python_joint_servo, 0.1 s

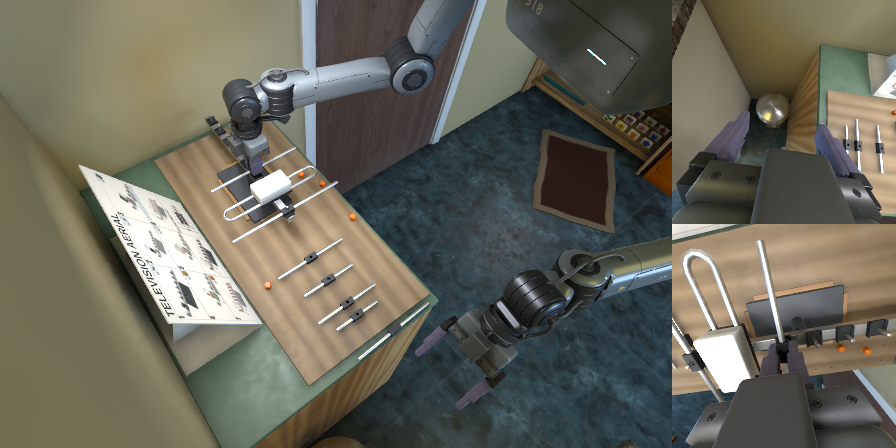R joints 14 3 12 76 -9 -90 -15, 508 -332 137, 0 0 -100, 22 -98 0, 15. L joints -33 16 -6 124 11 -51 16, 372 297 207, 63 11 -76, 17 -98 0, 94. Torso joints 653. Base. Camera 642 371 967, -25 -48 -84, -91 42 4
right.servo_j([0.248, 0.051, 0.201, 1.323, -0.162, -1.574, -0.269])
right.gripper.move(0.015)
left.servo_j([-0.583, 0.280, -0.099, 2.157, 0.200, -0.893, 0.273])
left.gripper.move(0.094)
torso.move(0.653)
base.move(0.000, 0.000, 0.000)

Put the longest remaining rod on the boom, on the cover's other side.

right.servo_j([0.247, 0.055, 0.197, 1.292, -0.160, -1.541, -0.268])
right.gripper.move(0.000)
